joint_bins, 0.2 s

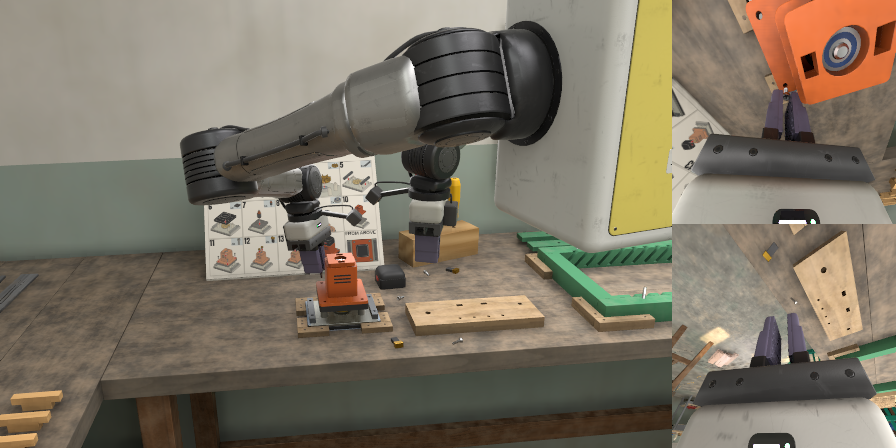R joints 96 -6 -120 105 88 -59 55, 340 106 179, 0 0 -100, 83 -56 0, 12. L joints 66 40 -89 80 84 -73 -94, 552 252 94, -11 -12 -99, -73 68 0, 8. Torso joints 486. Base. Camera -525 550 564, 90 -29 -32, -31 -95 -2

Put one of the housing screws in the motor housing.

128 128 128 128 128 128 128 34 127 127 128 126 128 129 127 0 128 128 128 128
